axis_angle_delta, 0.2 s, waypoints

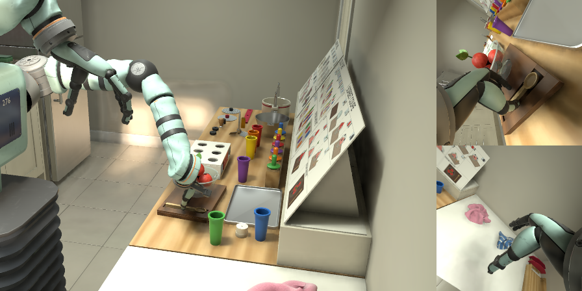R 480 -290 463, 0 0 -100, 100 0 0, 81, tips 13 -10 103, 18 89 104, 3 90 105. L 496 232 29, -23 7 -97, -6 -100 -6, 14, tips 12 -24 103, 12 -64 105, 5 -35 58. Base. Camera 795 -970 697, -16 92 -36, 98 18 3

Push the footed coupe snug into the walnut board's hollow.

right position: 0.0 0.0 0.0
left position: 0.0 -0.2 -0.1; rotation: -0.90 0.43 0.03 0.1; gripper: 5.2; thumb: 0.2 3.5 -0.2; index: 0.0 -1.0 0.0; middle: 0.0 -0.1 0.4
base: 0.0 0.0 0.0
